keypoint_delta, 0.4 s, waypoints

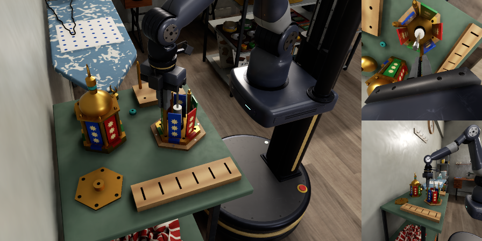R -43 531 635, 0 100 0, 87 0 -50, 7. Base. Camera 683, 0 68 73, 100 0 0

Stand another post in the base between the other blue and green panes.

R500508500506500497495500503 B500500500
